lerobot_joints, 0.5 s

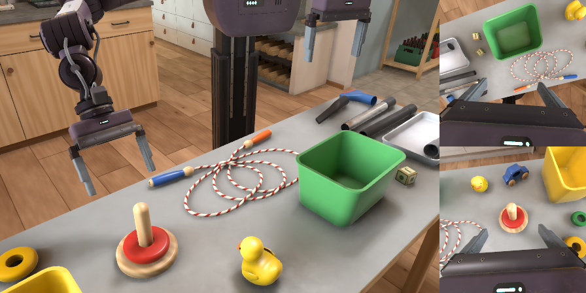R joints 38 75 -38 80 -57 1 -113, 580 -481 148, 54 20 -82, 34 -94 0, 110. L joints 122 7 -107 80 -84 33 160, 501 2 320, 0 0 -100, 0 -100 0, 110. Torso joints 712. Camera 1142 -465 543, -81 26 -52, 31 95 0
{"right_j1.pos": 38.1, "right_j2.pos": 74.8, "right_j3.pos": -37.6, "right_j4.pos": 80.4, "right_j5.pos": -56.9, "right_j6.pos": 1.3, "right_j7.pos": -113.4, "right_grip.pos": 100, "left_j1.pos": 122.1, "left_j2.pos": 7.3, "left_j3.pos": -107.1, "left_j4.pos": 80.1, "left_j5.pos": -83.7, "left_j6.pos": 33.3, "left_j7.pos": 159.7, "left_grip.pos": 100, "t1.pos": 712.4}

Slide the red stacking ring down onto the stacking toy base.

{"done": true}
